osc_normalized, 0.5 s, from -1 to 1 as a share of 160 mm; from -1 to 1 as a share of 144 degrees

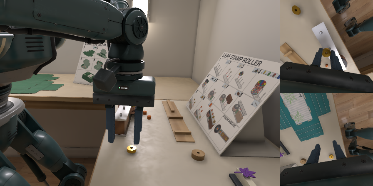R 400 -311 130, 0 0 -100, -99 11 0, 40. L 396 4 107, 1 0 -100, -68 73 -1, 25. Base. Camera 410 -676 328, 5 96 -28, 100 -4 3

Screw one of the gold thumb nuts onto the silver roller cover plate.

[0.000, 0.000, 0.000, 0.000, 0.000, 0.000, 0.28, -0.086, -0.001, -0.047, -0.001, -0.001, 0.045, 1.00, 0.000, 0.000, 0.000]
